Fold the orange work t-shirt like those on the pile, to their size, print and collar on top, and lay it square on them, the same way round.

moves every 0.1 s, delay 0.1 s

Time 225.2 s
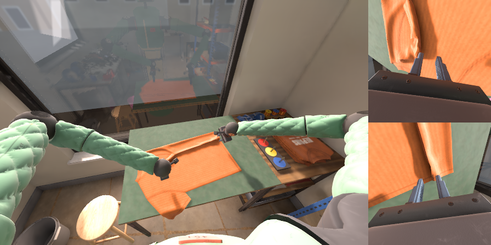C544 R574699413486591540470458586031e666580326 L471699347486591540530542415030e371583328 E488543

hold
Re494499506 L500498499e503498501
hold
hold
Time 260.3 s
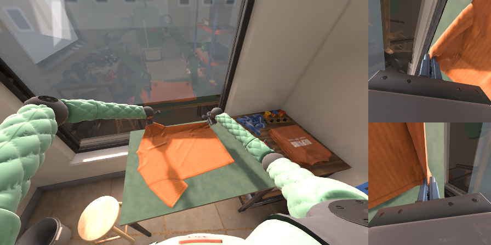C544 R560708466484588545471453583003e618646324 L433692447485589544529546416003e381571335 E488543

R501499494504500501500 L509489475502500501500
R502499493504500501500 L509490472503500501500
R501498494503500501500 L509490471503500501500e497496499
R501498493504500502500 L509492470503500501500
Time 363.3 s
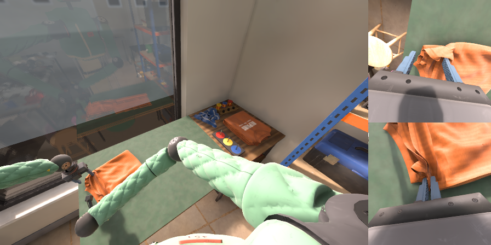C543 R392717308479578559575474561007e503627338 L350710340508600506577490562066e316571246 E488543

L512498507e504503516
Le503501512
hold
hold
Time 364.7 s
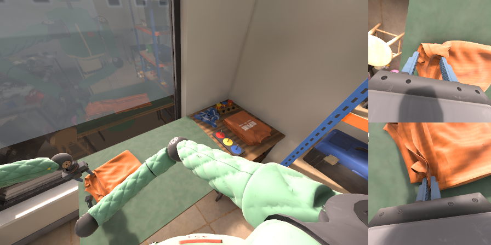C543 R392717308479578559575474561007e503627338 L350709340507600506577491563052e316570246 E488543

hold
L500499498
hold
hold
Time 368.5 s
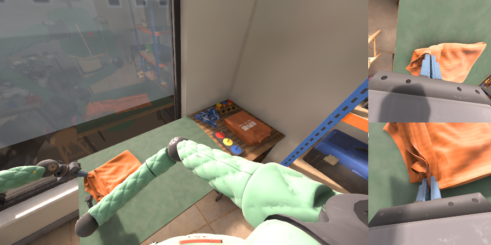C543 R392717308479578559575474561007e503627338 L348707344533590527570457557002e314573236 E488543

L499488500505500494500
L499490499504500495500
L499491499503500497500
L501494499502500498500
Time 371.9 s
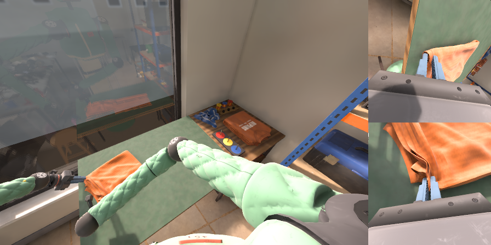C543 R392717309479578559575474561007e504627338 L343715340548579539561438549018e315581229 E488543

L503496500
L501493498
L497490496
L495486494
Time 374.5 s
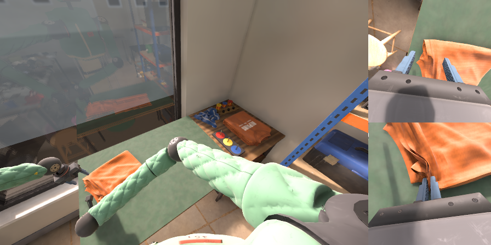C543 R392717308479578559575474561007e503628338 L346707338514598513572481567068e314570236 E488543

L506513502497495504500e505508525
L504514501498496503500
L503513501499497502500
L502514498
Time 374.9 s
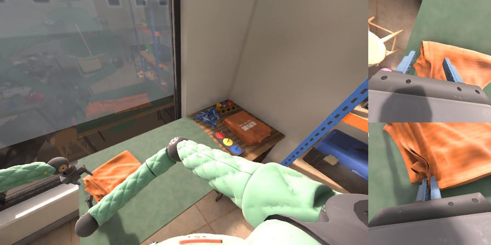C543 R392717308479578559575474561007e503628338 L347713339510599510568486572068e315572243 E488543

L502512499
L501511499
L501508499
L501504500
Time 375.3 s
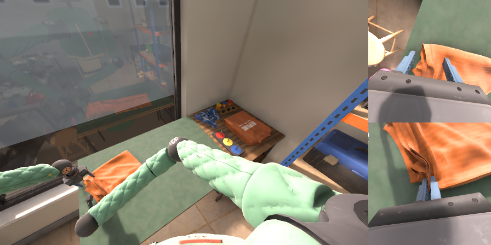C543 R392717308479578559575474561007e503628338 L347719339509599510567487573068e316575246 E488543

hold
hold
hold
hold
hold
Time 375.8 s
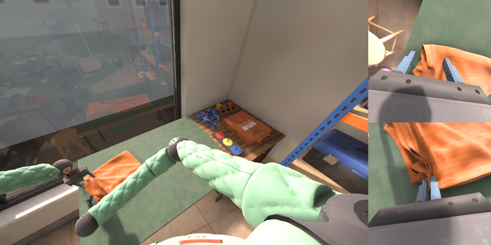C543 R392717309479578559575474561007e503628338 L347719339508599509567488573068e316576247 E488543

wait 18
L503502501501501499493
L504502502502501498486
L505502503503501498500
L505501503503500498493
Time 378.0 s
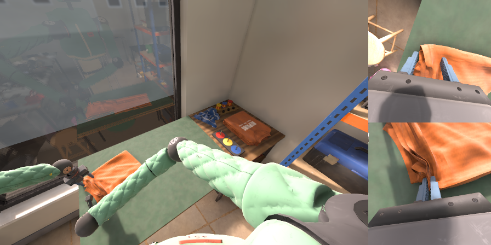C543 R392717309479578559575474561007e503628338 L347719340510599510567486573055e316576247 E488543

L506501504503500498500
L506501504503500498492
L506501504504501497500
L506501503504501497492
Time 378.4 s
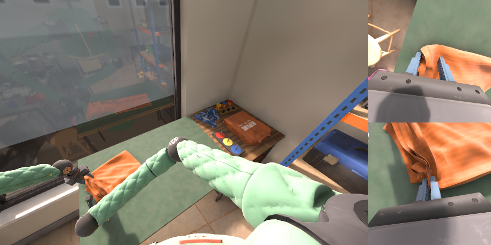C543 R392717309479578559575474561007e503628338 L349719341512599513567483572041e316576247 E488543

L506502504504500496500
L506501504504500496493
L507502504506500495500
L506502504507500494492
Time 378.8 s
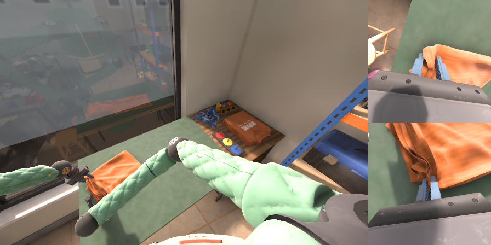C543 R392717309479578559575474561007e503628338 L350719342516597517566476571028e316577246 E488543

L506502504508500493500
L506502504508500493492
L506502504507500494500
L506501504504501497493
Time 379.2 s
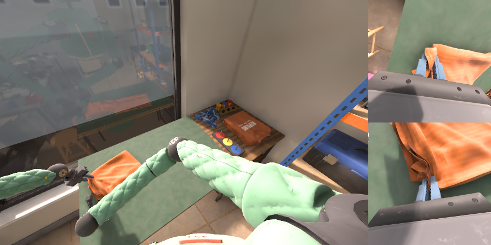C543 R392717309479578559575474561007e503628338 L351719344525593526563464569015e316578242 E488543

L506501504
L506500503501500500495
L505500501501500500495
L504500500500500500495
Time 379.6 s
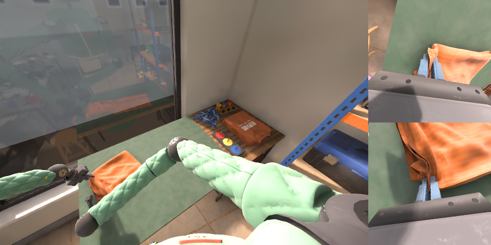C543 R392717309479578559575474561007e503628338 L352718345527592529563461567009e316578241 E488543

L503500500500500500495
hold
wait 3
R501497500499499500500 L503497499e501500507
R501493500 L503493499499499501500
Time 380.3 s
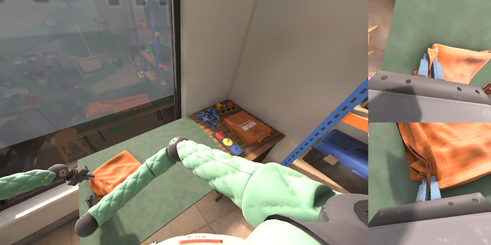C543 R392717308479578559575474561007e503628338 L353718345527592529563460567008e316578241 E488543

R502490501499498501500 L503489499
R502487501499496502500 L504486499499499501500
R502485502499495502500 L505483499498499502500
R502483502498495502500 L504481500
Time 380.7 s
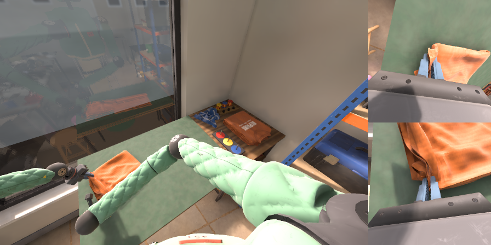C543 R393713309476578558573475563007e505625341 L353715344526592528562462568008e316575240 E488543

R503482504498495502500 L505479501499500502500
R504481503498495502500 L505479501498500501500
R504480504498495502500 L506478503498499501500
R505480505498496502500 L505479503498500502500
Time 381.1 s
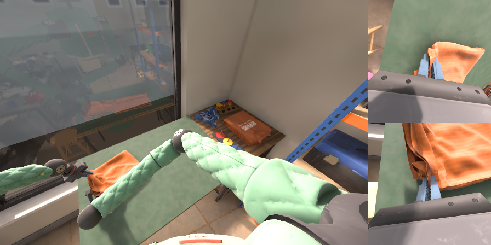C543 R393706310470579553569479569007e509621346 L355707345523594526563465569008e315572238 E488543

R505480505499497502500 L505480503498500502500
R505481505499498502500e506488510 L506480504
R505483505 L506481504499500501500
R505484503498499501500 L505483503498500501500
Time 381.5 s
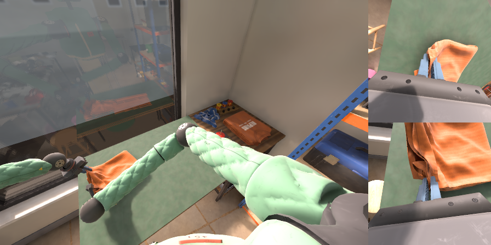C543 R395699313466579550567483573007e514616351 L356699347521595524563468570008e314570237 E488543

R505486503 L505486503
R505488503499499501500 L504488503499500501500
R503493501 L503493501
L502496499
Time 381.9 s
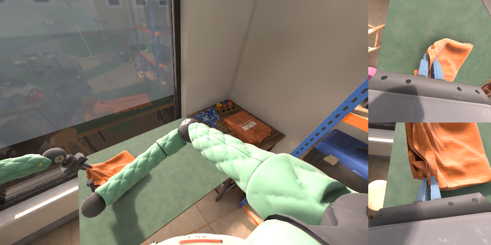C543 R396693314464580548566485574007e517613354 L358694349520595522564470571008e314568237 E488543

hold
hold
hold
hold
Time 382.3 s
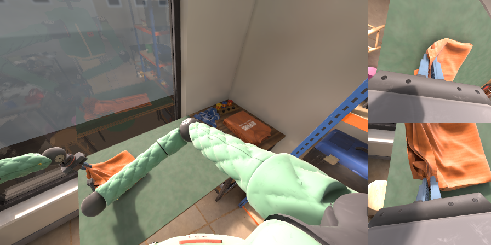C543 R396693314464580548566485574007e517613355 L358693349520596522564470571008e314568237 E488543

R503495501499500501500 L503495501500499501500
R504491502 L504491502499499502500
R505488503498500502500 L505487503e501497510
R506487503498500502500 L505486503499500502500
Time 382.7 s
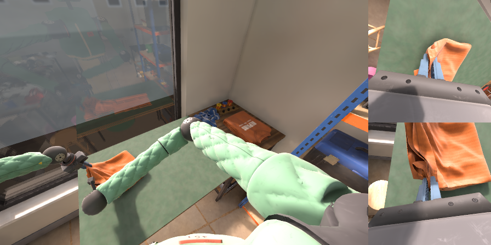C543 R397691315463580547566487574007e519612355 L359691349518596521564472571008e314568237 E488543

R506486505498500502500 L505484504499500503500
R506484505497499503500 L506484504498500503500
R506482505497499503500e510491508 L506482504498499503500
R507482505497500503500e510491508 L506482504498499504500
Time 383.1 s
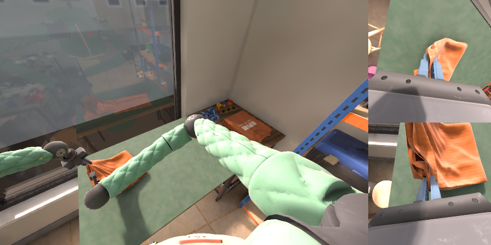C543 R399685317460580544566492574007e523610358 L360685351515597520565475572008e314566239 E488543

R506480505497500503500 L506479505498500504500
R507480506497500503500 L506478506498500504500
R507478506496500503500 L507477505498500504500
R507477505496500504500 L507477506497500504500
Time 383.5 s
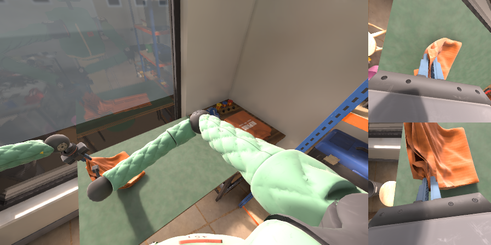C543 R401677320457581541567498574007e529607362 L362677354510598517566481573008e314564240 E488543

R507476506496499504500e514491507 L506476505497499504500
R506476506496499504500e514489508 L506475505497499505500
R506474506496500504500e514490507 L505473505498500505500
R505475505496500504500e513492506 L505474505498500505500
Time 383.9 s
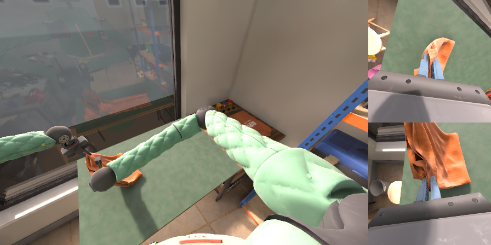C544 R403668323452580536566506574007e536603365 L364668356504599514566487574008e314561243 E488543

R505473505495500504500e515491507 L503472504497500505500
R504473504495500504500e513492506 L503472504497500505500
R503472503495500505500e512492505 L502471504497500505500
R502472503495500505500 L502472503497500505500
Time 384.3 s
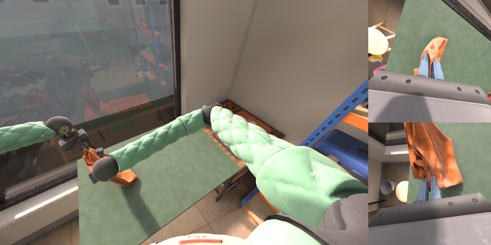C544 R405657325448580530566515574007e542599368 L365657358497599510567494574008e314558245 E488543

R501472503495499505500 L501472502497500506500
R500472502495499505500 L499472501497500506500e502490513
R499473502495500505500 L498473501497499505500
R497473500495500504500e503493503 L497472500497500505500
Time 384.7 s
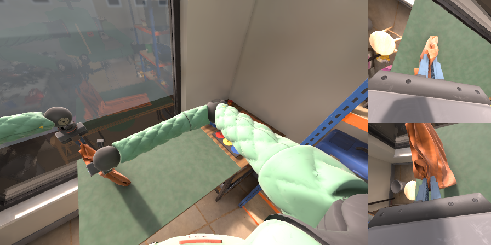C544 R405646326442578524564525572007e548596370 L364646359489599506567502574008e315554248 E488543

R496474498495501504500e500494502 L496474500497501506500
R494474497495502505500e498498500 L495474500497502506500
R492476496495503505500e496501499 L495476500498503505500
R490477495495504505500e491502498 L495477500498505505500
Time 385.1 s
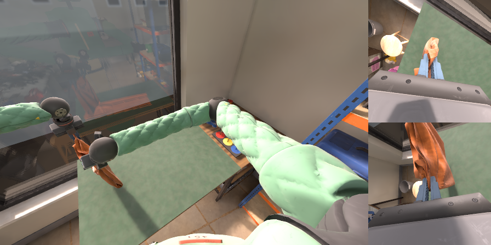C544 R402636326438576520564534569007e549594371 L362636360482598503568510573008e315550249 E488543

R489478493496505505500 L495477500497506506500
R487478492496506505500 L495478500497506506500
R486480492496506504500 L494480500498506505500
R486482492496507504500 L493482499498507505500
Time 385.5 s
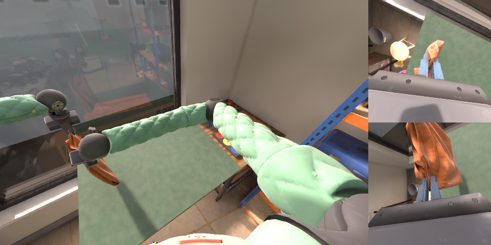C544 R396627324435573521567542562007e545595370 L359627360475597501573518567008e315547250 E488543

R485482490496506505500 L492483498498507505500
R485484491497506505500e481504494 L493484498499506505500
R484485492497505504500 L492486498499506505500
R485488492497505504500 L492488497499505504500
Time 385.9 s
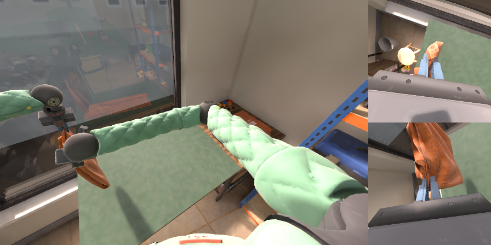C544 R390621320433570523569549553007e537597368 L356621360469595502577524559008e315546248 E488543

R486490492497504504500 L491489496499504504500
R486490492497504504500 L490489496499504504500
R487490493498503504500 L490491496499504504500e500495499
R488492493498502504500 L491492496499503504500e500496500
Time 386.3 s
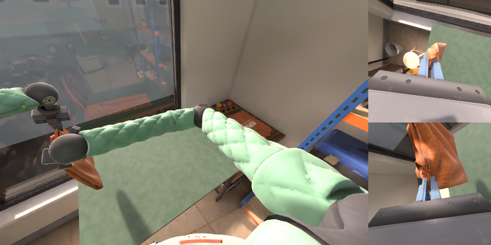C544 R383617318431568524570555547007e530600365 L351617359464593503579529554008e315545246 E488543

R489493494498502503500 L491493496499502503500
R490493495498501503500 L492494496499502503500
R491495494 L492495495499501503500
R493496496499501502500 L493496496
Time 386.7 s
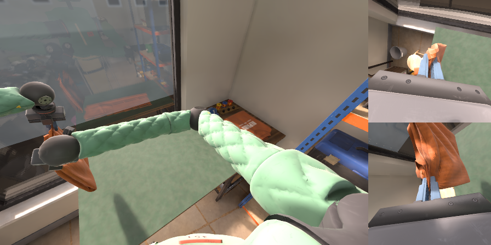C544 R378615316428566523568559544007e526602363 L347615358460592503580533551008e315544244 E488543

R496497497e494500498 L496497497
hold
R502497499500500501500 L502497499500501501500
hold
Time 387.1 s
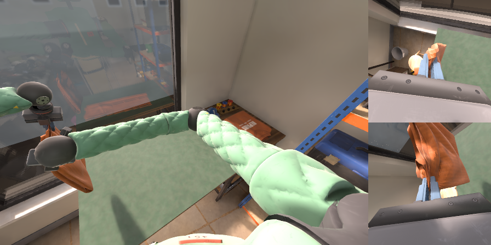C543 R376614315428565523568560543007e524602362 L345615357460591502579534551008e314544242 E488543

R502498499
hold
hold
hold
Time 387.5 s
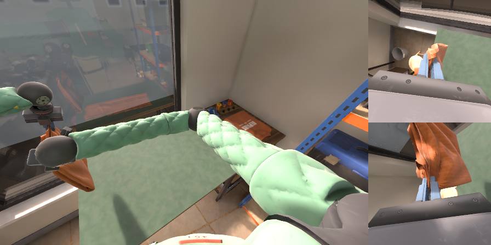C544 R376614315428565523568560543007e524602362 L345615357459591503579534551008e314544242 E488543

hold
hold
hold
hold
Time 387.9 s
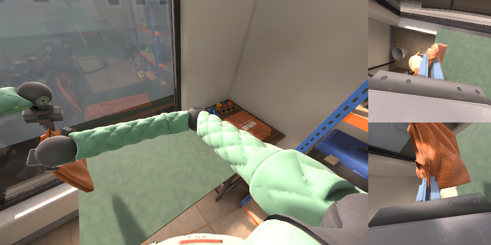C544 R376614315428565523568560543007e524602362 L345615357459591503579534551008e314544242 E488543

hold
hold
hold
hold
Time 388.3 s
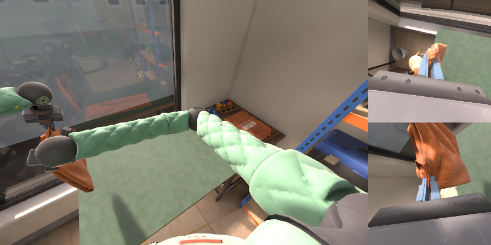C544 R376614315428565523568560543007e524602362 L345615357459591503579534551008e314544242 E488543

hold
hold
hold
hold
hold
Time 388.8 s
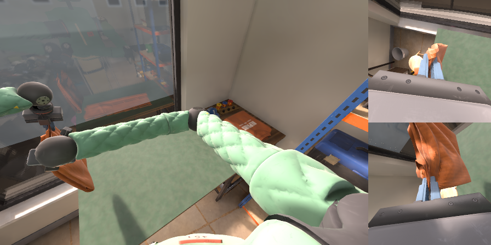C544 R376614315428565523568560543007e524602362 L345615357459591503579534551008e314544242 E488543

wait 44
B501500496
B502500488
B503501478
B504501470
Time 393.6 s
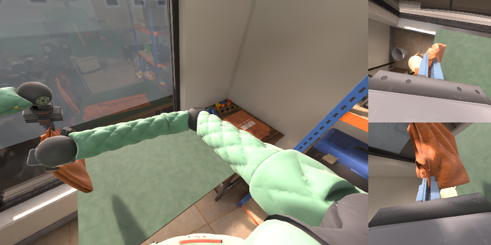C543 R376614316428565524568560543007e524602363 L345615357459591503579534551008e315544243 E488543

B505501461
B506502453
B508502446
B509502437
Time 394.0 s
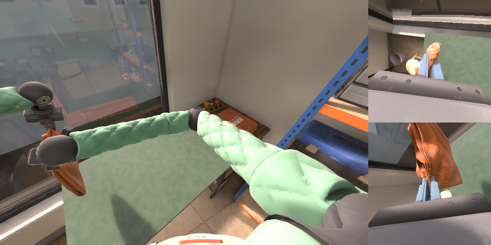C543 R376614316428565523567560543007e525602362 L345615358459591503579534551008e315544243 E488543

B510502431
B510502426
B511502422
B511502418
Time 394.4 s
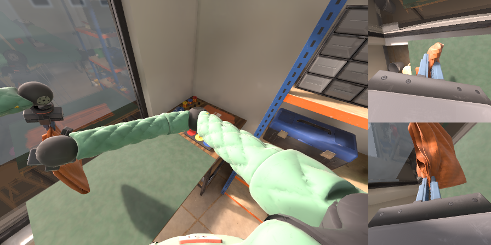C543 R376614316428565523567560543007e525602362 L345615357459591503579534551008e315544243 E488543

B512502416
B512502413
B512502413
B512502415
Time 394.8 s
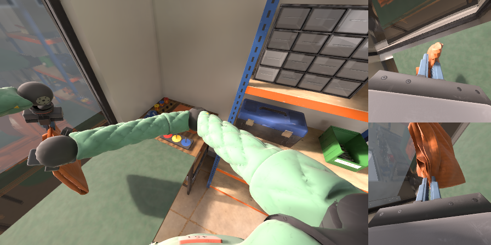C544 R376614315427565523567560543007e525602362 L345615357459591503579534551008e315544243 E488543

B512502416
B512502419
B511502422
B510502428
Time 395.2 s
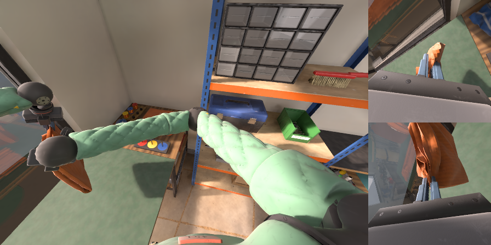C544 R376614315427565523567560543007e524602362 L345615357459591502579534551008e315544242 E488543

B509502433
B509501438
B507501447
B506501455
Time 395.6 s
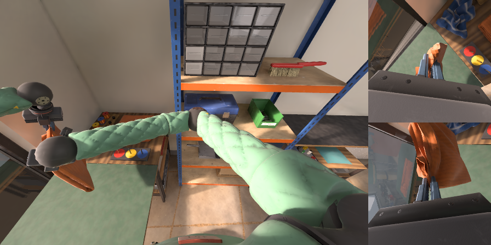C544 R376614315427565523567560543007e524602362 L345615357459591502579534551008e314544242 E488543

B505501462
B504501471
B503501479
B502501489
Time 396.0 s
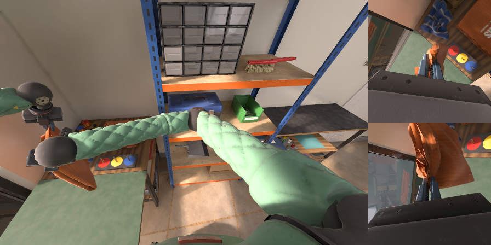C544 R376614315427565523567560543007e523602361 L345615357459591502579534551008e314544242 E488543

hold
hold
hold
hold
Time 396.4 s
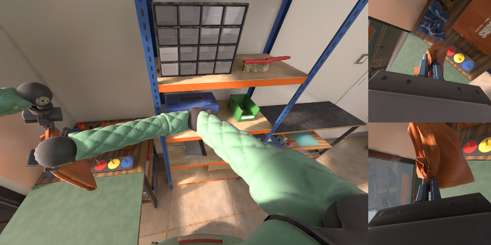C544 R376614315427565523567560543007e524602362 L345615357459591503579534551008e314544242 E488543

hold
hold
hold
hold
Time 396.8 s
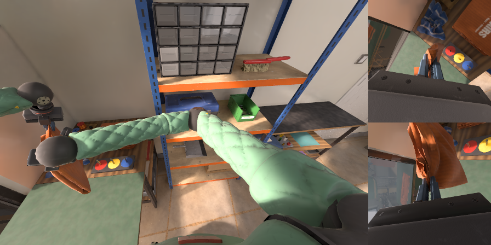C544 R376614315427565523567560543007e524602362 L345615357459591503579534551008e314544243 E488543

hold
hold
hold
hold
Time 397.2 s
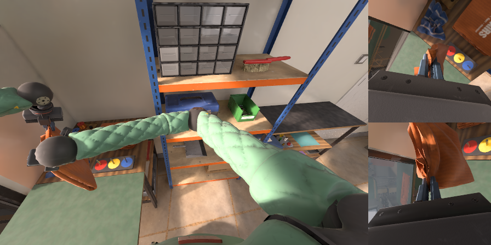C544 R376614315427565523567560543007e524602362 L345615357459591503579534551008e314544242 E488543

hold
hold
hold
hold
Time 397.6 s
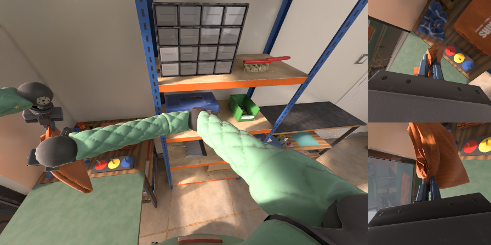C544 R376614315427565523567560543007e524602362 L345615357459591503579534551008e314544243 E488543

hold
hold
hold
hold
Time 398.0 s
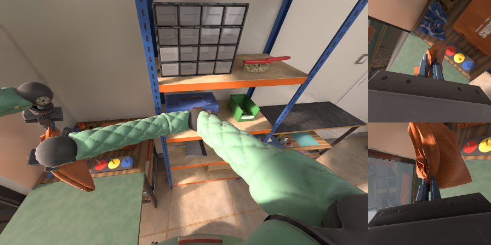C544 R376614315427565523567560543007e524602362 L345615357459591503579534551008e314544243 E488543

hold
hold
hold
hold
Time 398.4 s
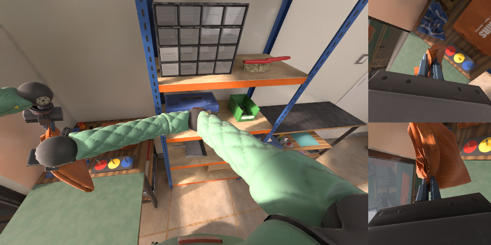C544 R376614315427565523567560543007e524602362 L345615357459591503579534551008e314544243 E488543

hold
hold
hold
hold
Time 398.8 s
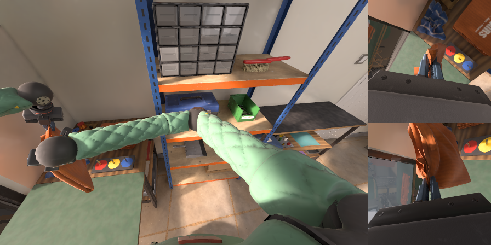C544 R376614315427565523567560543007e524602362 L345615357459591503579534551008e314544243 E488543

hold
hold
hold
hold
hold
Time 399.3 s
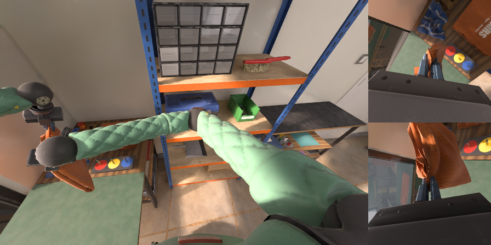C544 R376614315427565523567560543007e524602362 L345615357459591503579534551008e314544243 E488543

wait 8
R498497504500501501500 L499497504500501501500
R495496509499502501500 L497496510499502501500
R492495513499502501500 L496495515499502501500
R491495515499502501500 L495495518499502501500
